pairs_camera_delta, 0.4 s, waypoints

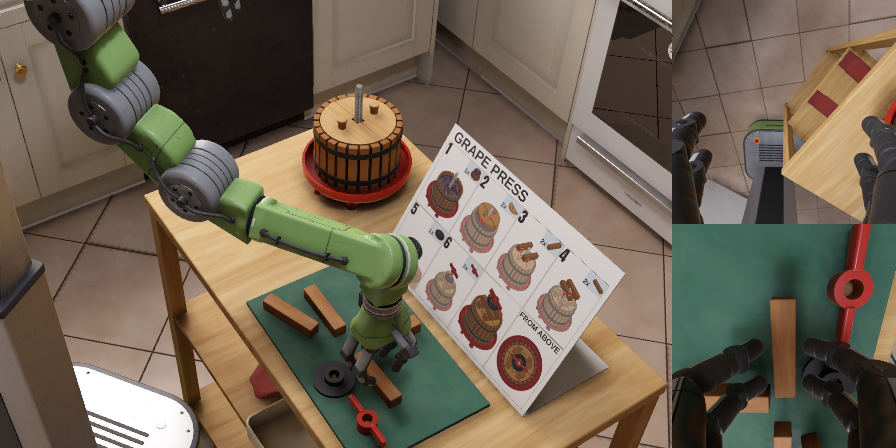R 68 231 1566, -1 71 71, -83 38 -40, 33, tips 18 -24 146, 18 24 146, -18 24 146, -18 -24 146. L -276 -447 1923, -1 71 71, 92 28 -26, 126, tips 18 74 147, 18 -74 147, -18 -74 147, -18 74 147. Base. Camera 1328, 1 -71 -71

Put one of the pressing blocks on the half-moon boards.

R: position x=+0 y=+18 z=+18 rotation rx=-0.1 ry=+0.3 rz=-0.2 grip=+1 thumb thumb_x=+0 thumb_y=+0 thumb_z=+0 index index_x=+0 index_y=+1 index_z=+0 middle middle_x=+0 middle_y=+0 middle_z=+0 ring ring_x=+0 ring_y=+0 ring_z=+0 | L: position x=+0 y=+0 z=+0 rotation rx=+0.0 ry=+0.0 rz=+0.0 | base forward=+0 left=+0 turn_left=+0.0
